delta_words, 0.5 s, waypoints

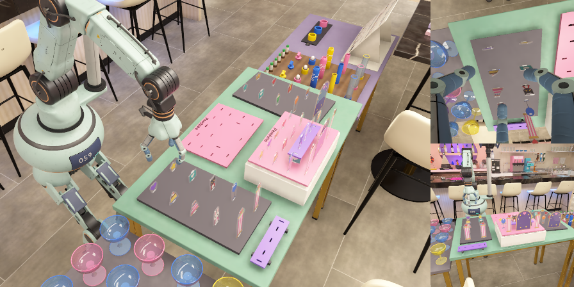R -134 837 828, 0 100 0, 94 0 35, 81, tips 0 -54 147, 39 23 147, -39 23 147. Base. Camera 1019, 1 69 72, 100 -1 0

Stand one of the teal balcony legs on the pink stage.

R right 30 down 38 away 17 cw 21 close 42t500521500i480489500m520489500
